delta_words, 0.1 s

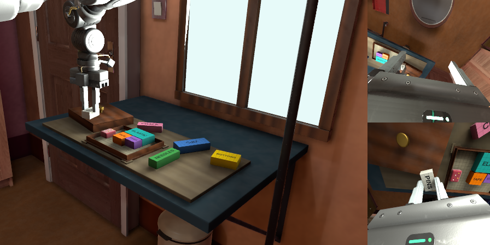R -280 317 973, -1 100 0, 93 1 -37, 29. L -515 69 814, 0 100 0, -91 0 42, 110. Camera 407, 2 34 94, 100 -5 0

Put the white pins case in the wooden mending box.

R right 51 down 1 near 9 cw 8 close 3 L left 1 tipaway 0
